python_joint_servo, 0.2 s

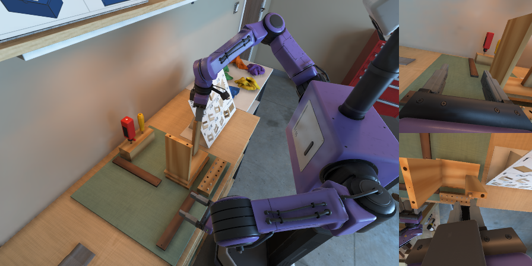R joints 130 32 52 103 -35 -84 80, 491 -133 315, 1 1 -100, -2 -100 -1, 21. L joints 92 19 13 115 -82 125 111, 466 165 129, 95 -32 0, -32 -95 0, 72. Torso joints 846. Base. Camera 425 537 874, 6 -71 -70, -98 -17 9
right.servo_j([2.268, 0.565, 0.916, 1.791, -0.612, -1.474, 1.395])
right.gripper.move(0.021)
left.servo_j([1.600, 0.338, 0.220, 2.008, -1.426, 2.190, 1.944])
left.gripper.move(0.072)
torso.move(0.846)
base.move(0.000, 0.000, 0.000)

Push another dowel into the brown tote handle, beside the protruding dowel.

right.servo_j([2.228, 0.484, 0.919, 1.865, -0.685, -1.355, 1.485])
left.servo_j([1.601, 0.337, 0.219, 2.006, -1.422, 2.186, 1.949])
